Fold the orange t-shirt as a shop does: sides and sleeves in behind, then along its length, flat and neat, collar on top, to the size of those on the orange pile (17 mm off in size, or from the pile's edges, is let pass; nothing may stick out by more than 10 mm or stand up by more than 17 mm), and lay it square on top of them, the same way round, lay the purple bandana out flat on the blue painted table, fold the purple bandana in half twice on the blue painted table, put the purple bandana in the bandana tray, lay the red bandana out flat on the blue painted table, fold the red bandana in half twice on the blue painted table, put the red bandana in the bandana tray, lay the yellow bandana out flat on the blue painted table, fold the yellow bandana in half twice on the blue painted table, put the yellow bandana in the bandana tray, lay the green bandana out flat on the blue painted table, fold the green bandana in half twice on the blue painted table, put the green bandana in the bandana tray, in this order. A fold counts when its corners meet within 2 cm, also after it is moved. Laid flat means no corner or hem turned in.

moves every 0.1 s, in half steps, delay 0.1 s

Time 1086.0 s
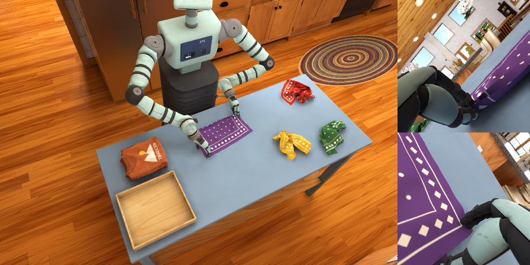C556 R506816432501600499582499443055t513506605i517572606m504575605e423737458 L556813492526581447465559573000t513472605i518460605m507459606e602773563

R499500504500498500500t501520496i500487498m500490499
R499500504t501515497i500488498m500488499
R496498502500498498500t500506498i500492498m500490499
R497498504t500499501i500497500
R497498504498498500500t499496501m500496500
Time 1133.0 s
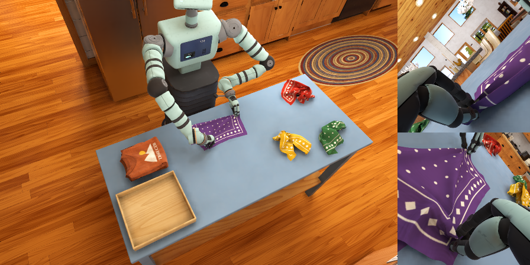C556 R513816439501600500588499547000t512530605i517542605m503541605e450723458 L556813492526581447465559573000t513472605i518460605m507459606e602773563

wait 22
Rt502518494i499490496m501495497
Rt503522492i499487495m501494497
Ri499487494m501493496
R496504502t503522491
R496500502i500487494
R496496502
R497490504
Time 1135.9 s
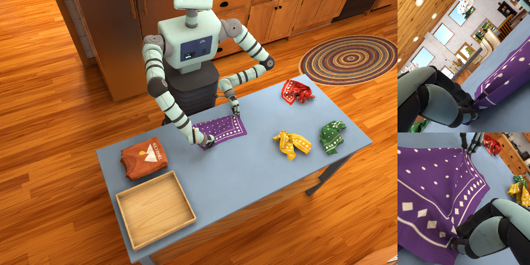C556 R513816440501600500588499547000t512531605i518542605m502541605e450723458 L556813492526581447465559573000t513472605i518460605m507459606e602773563

R495482507
R495474509
R495472509
R497472506
R497474506500500502500
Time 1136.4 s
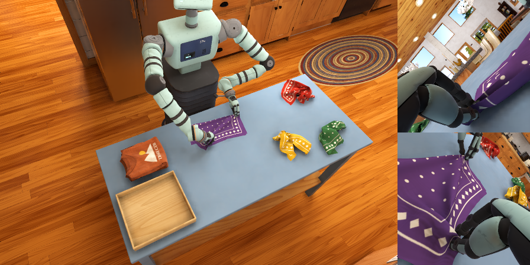C556 R512811441501600500588499547000t513531605i519541605m502541605e448719458 L556813492526581447465559573000t513472605i518460605m507459606e602773563

R497476506
R497480506
R497484506
R497488504
R498492502
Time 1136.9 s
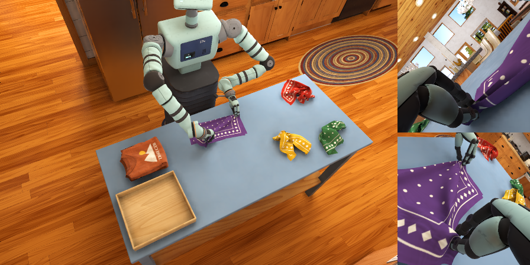C556 R512806442500600500588500547000t513531605i519541605m502541605e447714458 L556813492526581447465559573000t513472605i518460605m507459606e602773563

hold
hold
hold
R499494506
R498488512
R499480520500502500500
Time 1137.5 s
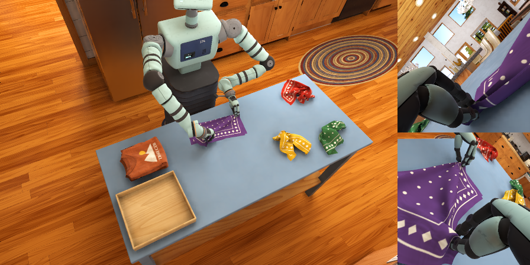C556 R512805443500600500588500547000t513531605i519541605m502541605e447713458 L556813492526581447465559573000t513472605i518460605m507459606e602773563

R499474528
R498470534500504500500
R499468538
R499466542500504500500
R497466543500504500500
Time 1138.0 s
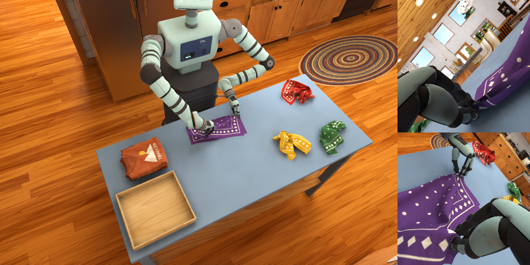C556 R512798451500600500590500544000t513531605i519541605m502541605e445705460 L556813492526581447465559573000t513472605i518460605m507459606e602773563

R495470541500504500500
R495474539502504500500
R493478539502504500500
R491482537500506500500
R489484540500506500500
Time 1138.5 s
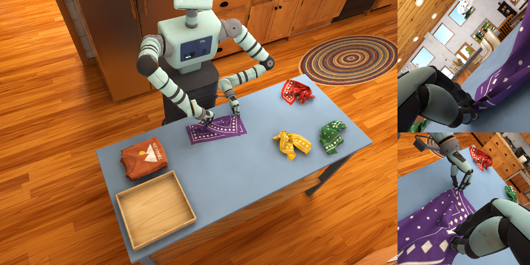C556 R511792462500600500592500540000t513531605i519541605m502541605e442695463 L556813492526581447465559573000t513472605i518460605m507459606e602773563

R489482542500506500500
R487482544500508500500
R487484544500506500500
R487486540502506500500
R487488538502506500500
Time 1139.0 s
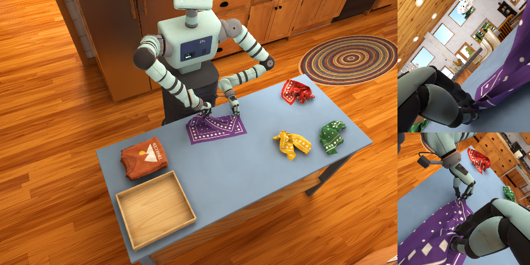C556 R507788473500600499594500534000t513531605i519541605m502541605e439689466 L556813492526581447465559573000t513472605i518460605m507459606e602773563

R488492536
R488494532500502502500
R490496530
R491500527500500500500
R489504526
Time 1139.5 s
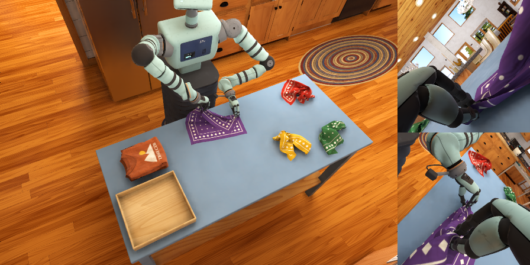C556 R504787482500600500595500531000t513531605i519541605m502541605e438686468 L556813492526581447465559573000t513472605i518460605m507459606e602773563

R489506526
R491508523
R492508519
R494508515
R495508511
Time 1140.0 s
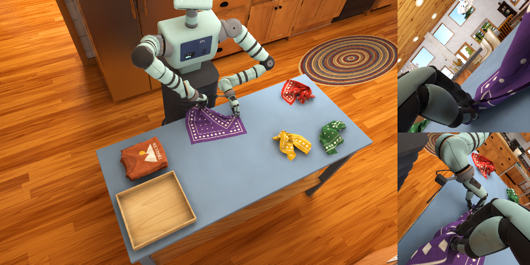C556 R502789488500600500595500531000t513531605i519541605m502541605e438688467 L556813492526581447465559573000t513472605i518460605m507459606e602773563

R498506502
R501504494
R502504488
R504504481
R507502477
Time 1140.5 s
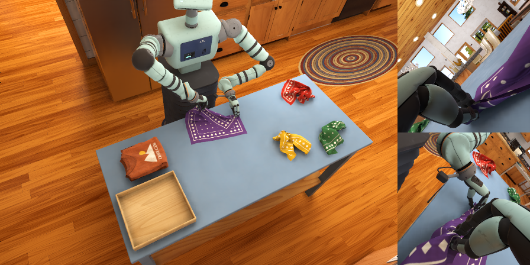C556 R503792486500600500595500531000t513531605i519541605m502541605e438690466 L556813492526581447465559573000t513472605i518460605m507459606e602773563

R507502473
R506504471
R508504471
R508504471
R507504473
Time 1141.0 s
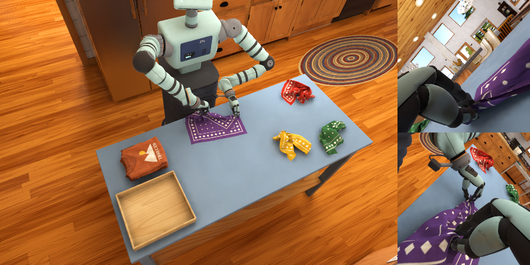C556 R505793478500600500595500531000t513531605i519541605m502541605e439692464 L556813492526581447465559573000t513472605i518460605m507459606e602773563

R505506475
R505508475
R507510473498502498500
R506512471
R505514473500502500500
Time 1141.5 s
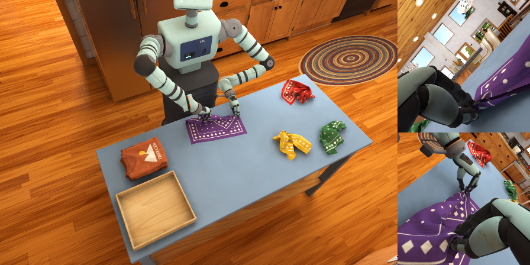C556 R507796470500600500595500531000t513531605i519541605m502541605e439695463 L556813492526581447465559573000t513472605i518460605m507459606e602773563

R505514473500504500500
R505514473
R505514475
R503514477500502500500
R503514477
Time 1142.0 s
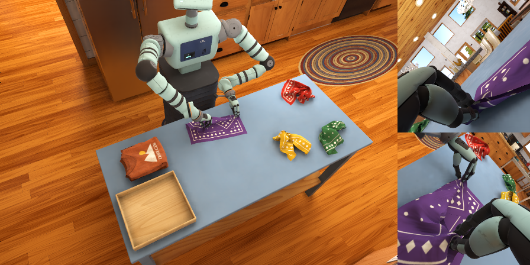C556 R509801462500600500596500529000t513531605i519541605m502541605e441701461 L556813492526581447465559573000t513472605i518460605m507459606e602773563

R503516479498502500500
R504518481498502500500
R504520481
R504520481500502498500
R502518484
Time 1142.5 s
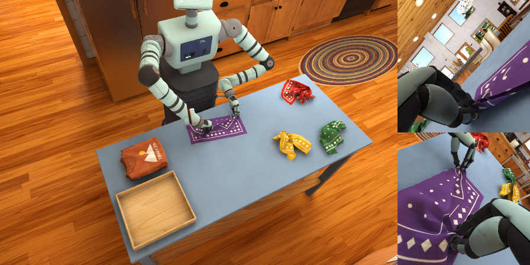C556 R510807456500600500596500527000t513531605i519541605m502541605e442706459 L556813492526581447465559573000t513472605i518460605m507459606e602773563

R501516488498502500500
R501512492
R501508494
hold
hold
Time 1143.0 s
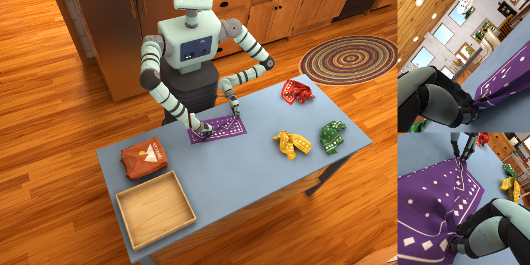C556 R510811453500600500597500526000t513531605i519541605m502541605e443711458 L556813492526581447465559573000t513472605i518460605m507459606e602773563

hold
R498498502
R500502500
R500504500502500500500
R500506500
R500510498
R500512498
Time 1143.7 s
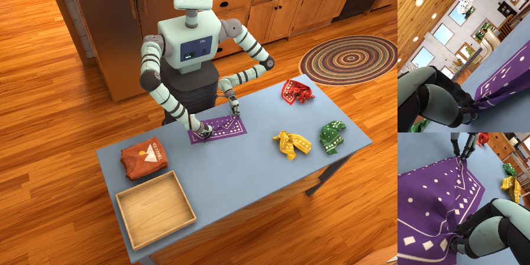C556 R511812452500600500597500526000t513531605i519541605m502541605e444713458 L556813492526581447465559573000t513472605i518460605m507459606e602773563

R500510500
R500508500500502498500
R498506500
R498502500
hold
